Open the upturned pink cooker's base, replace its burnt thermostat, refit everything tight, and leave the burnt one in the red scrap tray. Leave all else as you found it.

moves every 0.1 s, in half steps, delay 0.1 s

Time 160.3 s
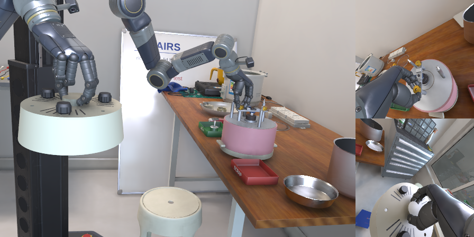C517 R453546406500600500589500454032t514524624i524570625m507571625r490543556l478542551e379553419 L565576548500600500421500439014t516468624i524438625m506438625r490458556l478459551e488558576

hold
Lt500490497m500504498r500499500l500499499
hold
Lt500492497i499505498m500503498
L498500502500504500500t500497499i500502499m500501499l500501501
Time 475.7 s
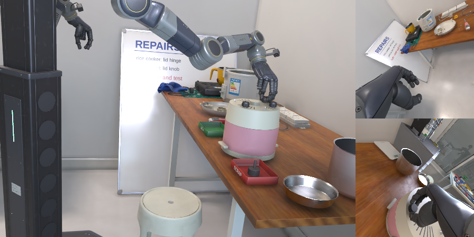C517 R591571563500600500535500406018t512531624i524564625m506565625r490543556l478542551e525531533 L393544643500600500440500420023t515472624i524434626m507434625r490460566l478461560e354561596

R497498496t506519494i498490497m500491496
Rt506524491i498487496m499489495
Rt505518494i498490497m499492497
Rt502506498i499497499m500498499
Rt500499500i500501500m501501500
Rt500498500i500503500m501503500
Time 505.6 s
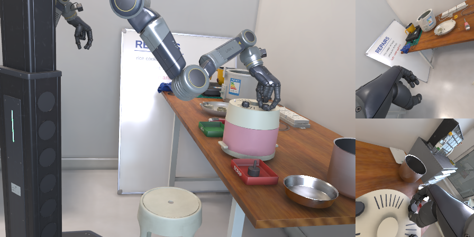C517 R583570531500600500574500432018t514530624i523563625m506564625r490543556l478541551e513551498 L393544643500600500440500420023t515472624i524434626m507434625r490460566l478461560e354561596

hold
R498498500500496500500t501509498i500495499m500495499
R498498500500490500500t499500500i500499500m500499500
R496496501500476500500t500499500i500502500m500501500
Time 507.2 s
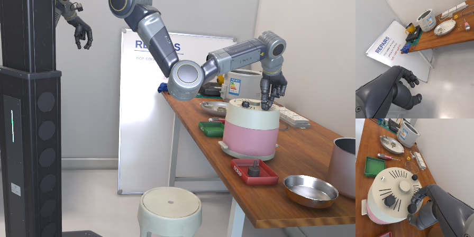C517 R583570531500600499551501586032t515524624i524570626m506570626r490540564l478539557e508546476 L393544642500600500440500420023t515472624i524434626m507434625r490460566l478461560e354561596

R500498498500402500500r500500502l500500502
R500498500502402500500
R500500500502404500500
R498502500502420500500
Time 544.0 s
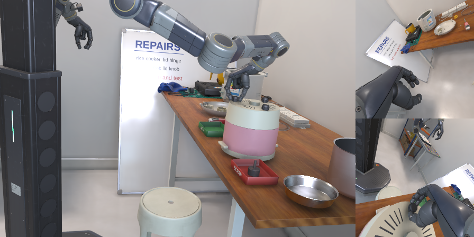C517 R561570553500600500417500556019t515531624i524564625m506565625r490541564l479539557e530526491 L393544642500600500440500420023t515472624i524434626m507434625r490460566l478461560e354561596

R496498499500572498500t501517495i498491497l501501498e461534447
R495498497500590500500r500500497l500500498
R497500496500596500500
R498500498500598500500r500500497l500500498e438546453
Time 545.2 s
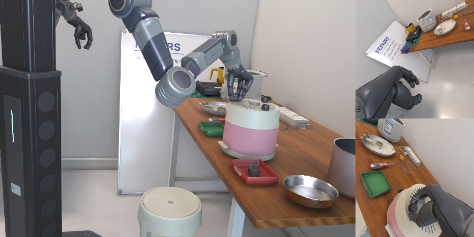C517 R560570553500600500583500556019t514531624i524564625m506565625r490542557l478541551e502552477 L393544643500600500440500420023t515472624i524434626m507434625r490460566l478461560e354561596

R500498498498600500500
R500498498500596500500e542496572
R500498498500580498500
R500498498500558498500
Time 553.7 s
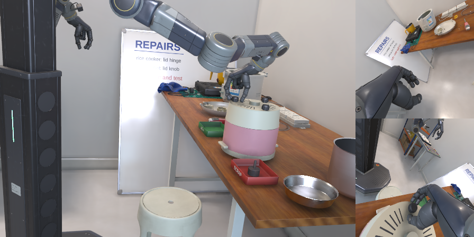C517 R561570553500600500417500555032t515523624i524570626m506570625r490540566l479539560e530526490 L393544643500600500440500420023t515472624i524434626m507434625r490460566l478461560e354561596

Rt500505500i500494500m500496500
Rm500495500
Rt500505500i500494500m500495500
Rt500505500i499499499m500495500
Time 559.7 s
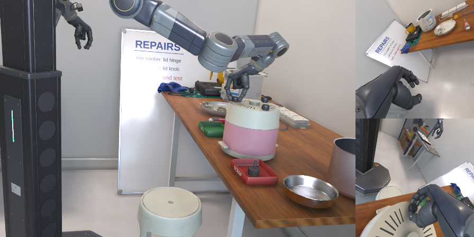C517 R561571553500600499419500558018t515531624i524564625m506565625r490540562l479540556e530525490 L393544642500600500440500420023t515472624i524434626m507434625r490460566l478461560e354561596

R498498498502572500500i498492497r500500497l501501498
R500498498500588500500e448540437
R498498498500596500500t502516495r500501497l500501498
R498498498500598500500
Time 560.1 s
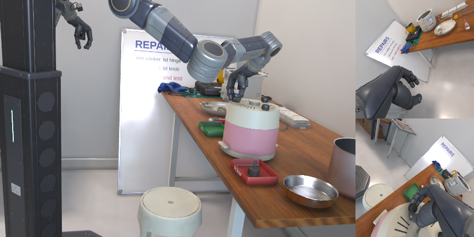C517 R561571553500600500454500589019t515531624i523564625m506565625r490540559l479540554e522532479 L393544642500600500440500420023t515472624i524434626m507434625r490460566l478461560e354561596

R498498498500596498500e441538459
R498500498500596498500r500501499l500501498
R498498498500598500500
R498498498500598500500
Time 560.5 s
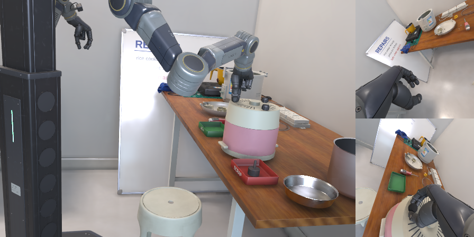C517 R560571553501600499533500594018t515531624i523564625m506565625r490541557l478542551e509541470 L393544643500600500440500420023t515472624i524434626m507434625r490460566l478461560e354561596

R500500498500596500500r499502499
R500498498500596500500
R500498498500598500500e508526551
R500498498500598500500
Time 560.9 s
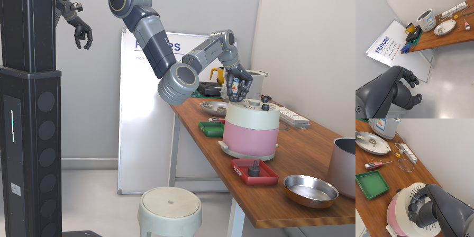C517 R560571553500600500587500548018t515531624i523564625m506565625r490543556l478542551e504549474 L393544643500600500440500420023t515472624i524434626m507434625r490460566l478461560e354561596

R500498498500598498500
R500498498500596498500e540502577
R500498498500580498500
R500498498500560500500
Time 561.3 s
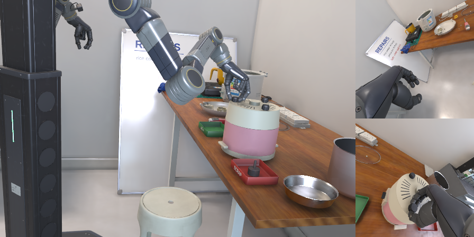C517 R560571553500600500598500480018t515531624i523564625m506565625r489543556l478542550e509552489 L393544643500600500440500420023t515472624i524434626m507434625r490460566l478461560e354561596

R498498498500532500500
R497498496498510500500
hold
hold
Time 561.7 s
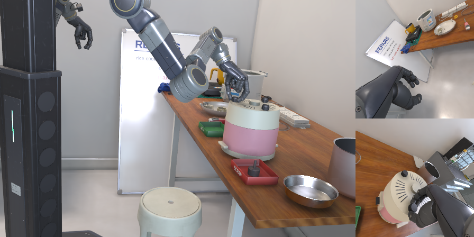C517 R560571553500600500592500460018t515531624i523564625m506565625r489543556l478542550e512551496 L393544643500600500440500420023t515472624i524434626m507434625r490460566l478461560e354561596

R498498498500496500500t500512497i499494499m500494498
R497498496500488500500t500504499i500498499m500498499
R497496496500474500500t500499500i500501500m500501500
R497494496500456500500t500498500i500502500m500502500e490498461
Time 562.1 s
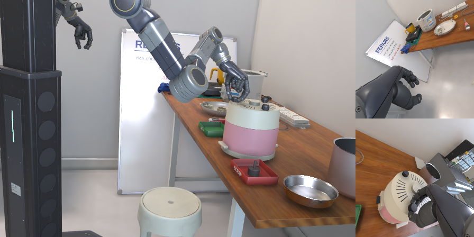C517 R560571553500600500594499465020t516530624i524565625m506565625r489543556l478542550e512551495 L393544643500600500440500420023t515472624i524434626m507434625r490460566l478461560e354561596

R500494498500428500500t499497500i500503500m500503500
R500494498500404502500t499497500i500503500m500504500e468492422
R497496496502392502500
R499496496502390500500t500497500r500498504l500498504e476476427
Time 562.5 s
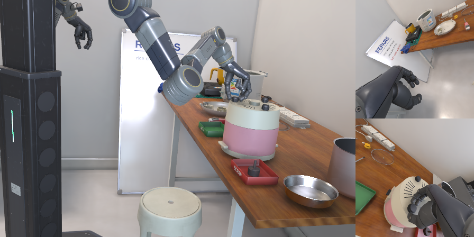C517 R560570553499600499597501523027t515526624i524568625m506569625r489543556l478542550e508551483 L393544642500600500440500420023t515472624i524434626m507434625r490460566l478461560e354561596

R500498498502392500500i500501500r500499503l500499503
R500498498502396500500i500501500r500498506l501498505
R502498498502396500500r500499504l501499503
R502498500502396500500t500499500r500500504
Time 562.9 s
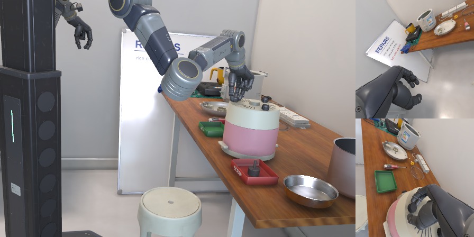C517 R560570552500600499552501586031t515524624i524570625m506570625r490541561l478540555e506544470 L393544642500600500440500420023t515472624i524434626m507434625r490460566l478461560e354561596

R500496500502394502500r500500502l500500502
R500496500502392502500r500500502
R500498500502392500500r500500502l500500502e569450550
R500500500502392500500
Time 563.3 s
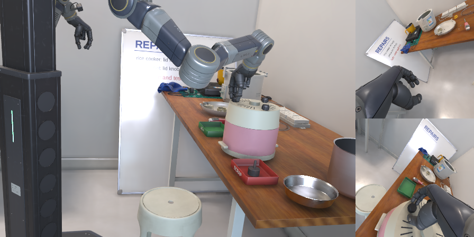C517 R561570552500600499474500597031t515524624i524570625m506570625r490541564l478539558e517535473 L393544642500600500440500420023t515472624i524434626m507434625r490460566l478461560e354561596

R500502500502408500500r500499501l501500501
R498504500500428500500r500499501l501500501
R498502498500458498500
hold
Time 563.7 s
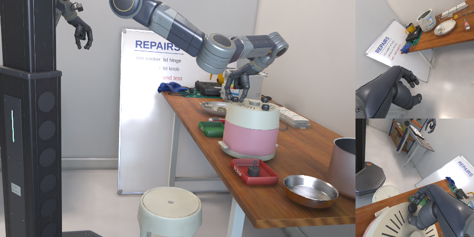C517 R561571553500600500423500563031t515524624i524570625m506570625r490540566l479539559e528526487 L393544643500600500440500420023t515472624i524434626m507434625r490460566l478461560e354561596

R498498498500498500500
hold
hold
hold
hold
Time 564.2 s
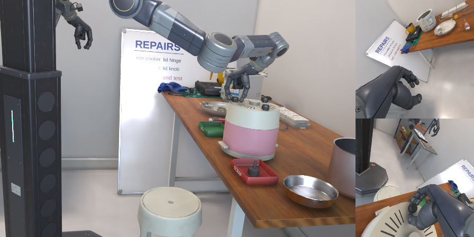C517 R561571553500600500421500561031t515524624i524570625m506570625r490540566l479539559e529526488 L393544642500600500440500420023t515472624i524434626m507434625r490460566l478461560e354561596

Rt500504500i500495500m501495500
hold
Ri500495500m500495500
Rt500503501i500499500m499500500
R500500498t500503501
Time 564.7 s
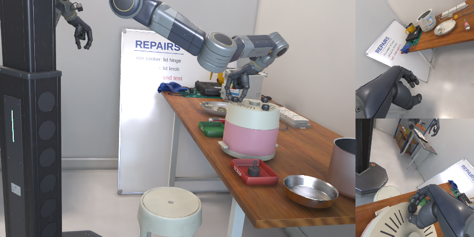C517 R561570553500600500421500561024t515527624i524566626m507566626r490540566l479539559e529526488 L393544642500600500440500420023t515472624i524434626m507434625r490460566l478461560e354561596

Rt500504500i500501500e504492499
Rt501511496i499492498m500492497r500500499l500500499
Rt502520492i498487496m500487495r500500497l500500497
R498498498500508500500t501515494m500489496l501500497
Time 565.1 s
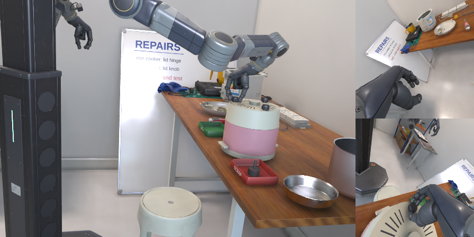C517 R561571553500600500421500561022t515530625i524567626m506567626r490540566l479539559e530525488 L393544642500600500440500420023t515472624i524434626m507434625r490460566l478461560e354561596

R498498498500530498500t501518493i498488496m500489496r500500497
R498498498500556498500t502523491i498486495m500488495r500500497l501501498
R497498496500580498500t503527489i498485495m500487494l501500498e454536440
R497498496500596500500r500500497l500500498
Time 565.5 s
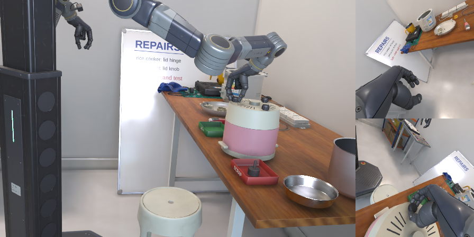C517 R561571553500600500436501577018t515531623i524564625m506564625r490540562l479540556e526528483 L393544643500600500440500420023t515472624i524434626m507434625r490460566l478461560e354561596

R497498496500602500500m500486494l500500498
R498498498500602500500t504529488i497484495m499485494r500501497l500500498e436540453
R496498499500602498500t504530487i497483494m499484493l500501498
R496498499500602498500t503528488i497484494m499486494r500501498
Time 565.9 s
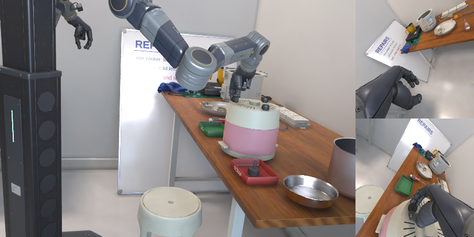C517 R561571553500600499505501600017t515532623i524564625m506564625r490540559l479540553e513537471 L393544642500600500440500420023t515472624i524434626m507434625r490460566l478461560e354561596

R496498501502602500500t503525490i497485495m500488495r500501498l500501499
R498498500502602500500t502522492i497487496m500489496l500501499
R498498500500602500500t503520493i498488496m501490496r500501499
R498498500498604500500t502519493i498489496m501491496r500502499e517526556
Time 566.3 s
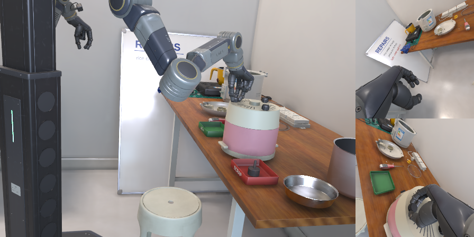C517 R560571553500600500573500568017t515532623i524564625m505563625r490541556l478541551e504546471 L393544642500600500440500420023t515472624i524434626m507434625r490460566l478461560e354561596

R498498500500604500500t502517494
R498498500500596500500t502516495i498490497m500492497
R498498498498578500500t504518494m500491496e537500567
R498498498498556500500t505520493i497489497m499490496
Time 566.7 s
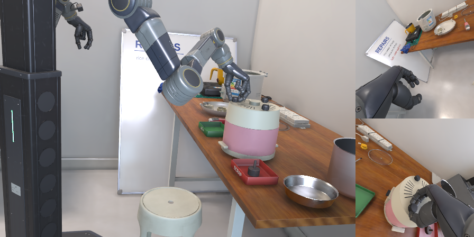C517 R560571553500600501600500500018t513531624i525563625m506564625r490543556l478542551e508551485 L393544643500600500440500420023t515472624i524434626m507434625r490460566l478461560e354561596

R498498498498528500500
Rt507521492i497489496m499489495
Rt508521493
R497498496500500500500i498488496
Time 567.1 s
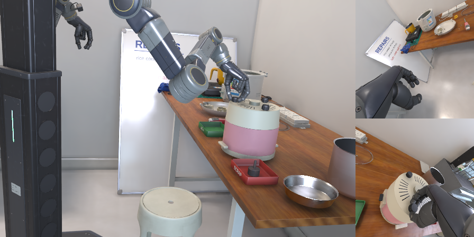C517 R560571553500600500597500475017t512531623i524563625m505564625r490543556l478542551e512551491 L393544643500600500440500420023t515472624i524434626m507434625r490460566l478461560e354561596

Rt505513497i499493498m500493498
Rt500502500i500499500m500499500
Rt499499500i499501500m500501500
Rt500498500i499502500m500503500
Rt500497500i499503500m500504500
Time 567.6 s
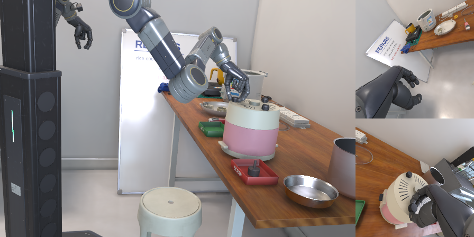C517 R560571553501600500597499475020t512530624i525565626m505565625r490543556l478542551e512551491 L393544643500600500440500420023t515472624i524434626m507434625r490460566l478461560e354561596

Ri500503500m500503500
Rm500501500
Rt501498500r500499502l500499501
Rt502498500m501500500r500498506l501498505
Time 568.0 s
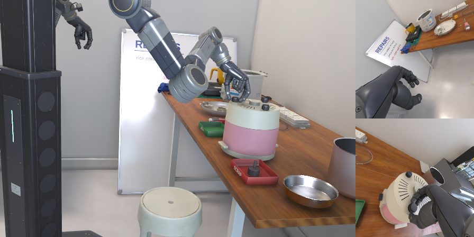C517 R560571553500600500597500475026t512527624i524569626m505569625r490543556l478542551e512551491 L393544642500600500440500420023t515472624i524434626m507434625r490460566l478461560e354561596

Rt502498500m501501500r500499505l500499504
R500496498t502498500r500499503l500499503
R500490498r500498504l500500502
R498478498
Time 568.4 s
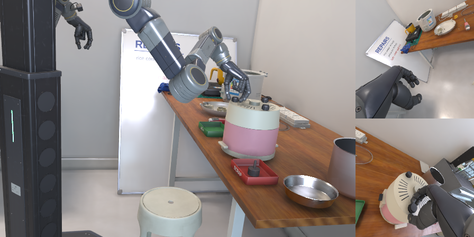C517 R560570553500600500597500475029t514525624i524569626m506569625r490541561l478540556e512551491 L393544642500600500440500420023t515472624i524434626m507434625r490460566l478461560e354561596

R496464499500498500500l501500502
R486454502500486500500r500500502
R461448508500458500500l500500502e506484477
R437450510500430500500r500501501e494488458
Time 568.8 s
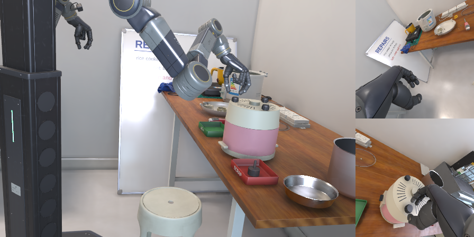C517 R558562554500600500599500484030t515524624i524569626m506569625r490539565l479540558e514548491 L393544643500600500440500420023t515472624i524434626m507434625r490460566l478461560e354561596

R425454512500416500500e486494452
R419458515500410500500l501499501e485494456
R418458517500408500500e488490461
R422460516500412502500e493486471
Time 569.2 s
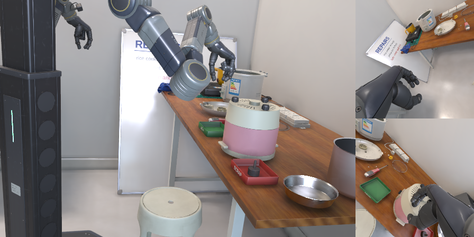C517 R542553557501600500589499545030t515524624i524569626m506569625r490540566l479539559e512546482 L393544642500600500440500420023t515472624i524434626m507434625r490460566l478461560e354561596

R429464515500420502500e501486480
R441470513500432502500e506486489
R461480508500454502500e507490495
R478488503502474502500e504494499
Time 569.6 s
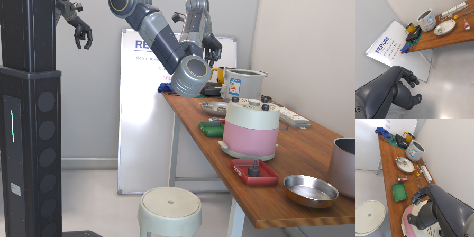C517 R528545560501600499552500586030t515524624i524569626m506569625r490540566l479539560e512543477 L393544643500600500440500420023t515472624i524434626m507434625r490460566l478461560e354561596

R490494500
R498498498500498500500
hold
hold
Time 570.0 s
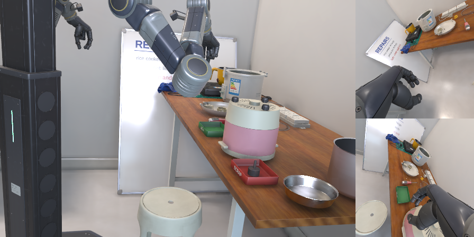C517 R526544560501600500545500589030t515524624i524569626m506569625r490540566l479539560e513543477 L393544642500600500440500420023t515472624i524434626m507434625r490460566l478461560e354561596

hold
hold
hold
hold
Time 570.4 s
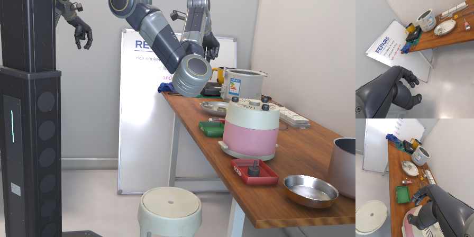C517 R526545560501600500545500589030t515524624i524569626m506569625r490540566l479539560e513542477 L393544643500600500440500420023t515472624i524434626m507434625r490460566l478461560e354561596

hold
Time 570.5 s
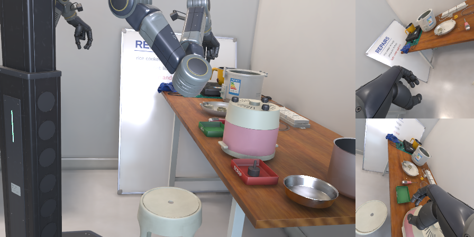C517 R526545560501600500545500589030t515524624i524569626m506569625r490540566l479539560e513542477 L393544642500600500440500420023t515472624i524434626m507434625r490460566l478461560e354561596

hold
hold
hold
hold
R498498498
done
